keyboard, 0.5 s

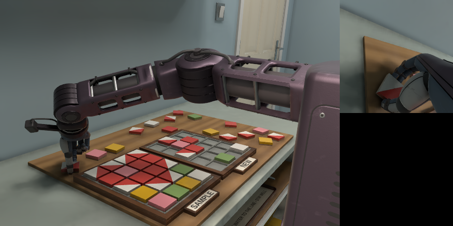R -225 337 701, 0 100 0, -24 0 97, 37, tips 13 13 105, 20 63 105, 5 63 106, -9 34 55, -18 33 50. Base. Camera 360, 1 27 96, 100 -4 0

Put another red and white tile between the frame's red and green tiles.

> r55 x16 thumb 0 4 -1 index 0 -3 0 middle 0 -3 -1 ring 0 0 -2 little 1 0 -3
